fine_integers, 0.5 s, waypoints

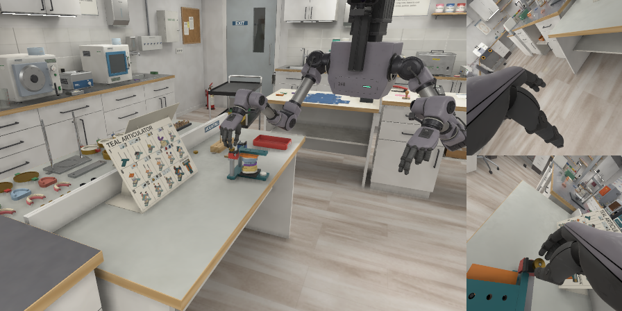R 610 -331 173, 1 -1 -100, 100 3 1, 23, tips 15 28 125, 22 66 125, 5 66 125, -11 40 66, -27 37 60. L 470 360 214, 0 0 -100, -98 18 0, 96, tips 15 10 124, 26 -103 125, 5 -104 125, -11 -40 66, -27 -37 59. Base. Camera 1635 516 650, -72 -59 -37, -64 77 0
61032,-33108,17331,21812,22374,26,2349,1450,2768,12473,2219,6628,12508,500,6606,12485,-1129,4001,6623,-2698,3734,5957,46962,36035,21406,-20170,24072,-72,9600,1484,1001,12370,2570,-10327,12484,500,-10403,12540,-1130,-4000,6570,-2701,-3744,5945,0,0,0

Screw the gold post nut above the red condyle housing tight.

60974,-33263,17332,7346,30526,162,2294,1470,2817,12431,2258,6554,12515,500,6613,12482,-1154,4027,6572,-2699,3712,5884,46954,36007,21388,-20166,24063,-60,9600,1493,1016,12384,2580,-10329,12482,500,-10453,12543,-1139,-3999,6579,-2736,-3782,5903,8,1,0
